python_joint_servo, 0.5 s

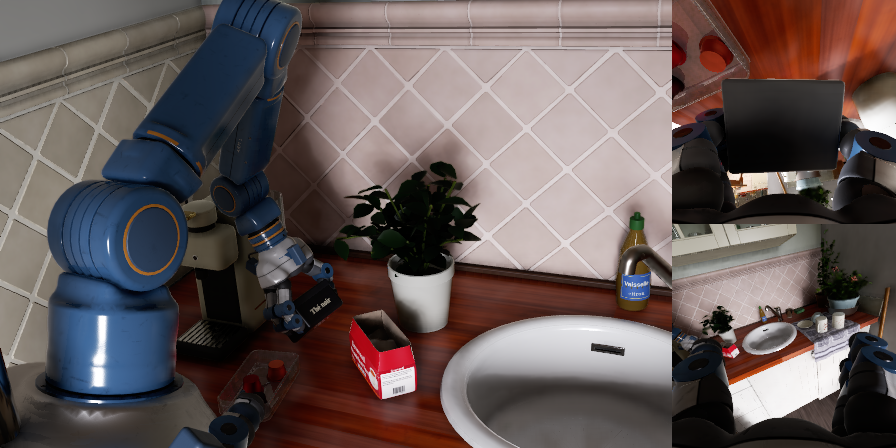R joints 22 21 1 134 80 69 -55, 398 -91 385, 34 94 -7, 90 -35 -25, 115, tips 0 -72 116, 15 70 117, -15 70 117. L joints 78 36 -33 112 74 53 93, 28 575 112, 46 3 -89, 17 98 12, 80, tips 0 51 116, 15 -51 117, -15 -53 117. Torso joints 341. Camera 625 -460 740, -43 82 -38, 90 43 -8
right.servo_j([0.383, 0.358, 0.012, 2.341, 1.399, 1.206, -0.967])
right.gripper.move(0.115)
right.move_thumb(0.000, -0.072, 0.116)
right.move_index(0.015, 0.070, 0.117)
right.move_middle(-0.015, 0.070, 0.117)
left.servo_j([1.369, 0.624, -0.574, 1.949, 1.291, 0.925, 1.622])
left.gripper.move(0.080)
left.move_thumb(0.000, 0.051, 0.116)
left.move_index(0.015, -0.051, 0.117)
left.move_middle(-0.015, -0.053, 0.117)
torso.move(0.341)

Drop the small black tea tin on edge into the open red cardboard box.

left.servo_j([1.427, 0.576, -0.508, 2.109, 1.522, 1.004, 1.676])
left.gripper.move(0.065)
left.move_thumb(0.000, 0.037, 0.115)
left.move_index(0.015, -0.039, 0.116)
left.move_middle(-0.015, -0.039, 0.117)
